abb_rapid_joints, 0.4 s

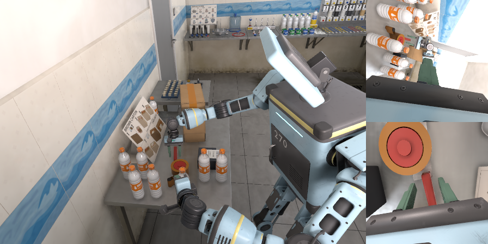R joints 49 45 -34 60 69 -82 99, 503 -454 65, 5 25 -97, 98 -20 0, 50. L joints 79 29 -68 76 133 -49 -157, 561 4 353, 6 -96 -27, 2 -27 96, 0. Torso joints 505. Base. Camera 637 636 1044, -15 -82 -56, -97 22 -7
T_ROB_R: MoveAbsJ [49.2,45.5,-33.7,60.3,69.2,-82.1,98.9], vmax, fine, tool0;
T_ROB_R: g_MoveTo 49.9;
T_ROB_L: MoveAbsJ [79.3,29.0,-67.9,76.0,132.5,-48.8,-157.1], vmax, fine, tool0;
T_ROB_L: g_MoveTo 0.0;
Set_torso [505.0];
Set_base [0.0,0.0,0.0];

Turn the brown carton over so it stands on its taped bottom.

T_ROB_R: MoveAbsJ [49.8,47.9,-32.5,65.5,70.1,-85.9,102.0], vmax, fine, tool0;
T_ROB_L: MoveAbsJ [79.3,29.1,-67.9,76.1,132.5,-48.7,-157.0], vmax, fine, tool0;
Set_base [0.0,-0.1,0.0];
